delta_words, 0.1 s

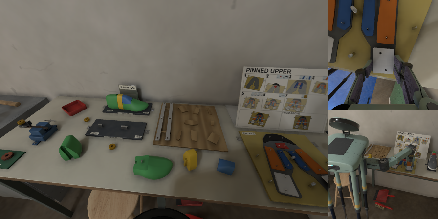R 582 450 161, 0 100 1, 99 0 14, 52. Base. Camera 490, 0 63 77, 100 0 0

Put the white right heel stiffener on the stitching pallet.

R down 6 near 1 tipaway 0 close 13 B500500500
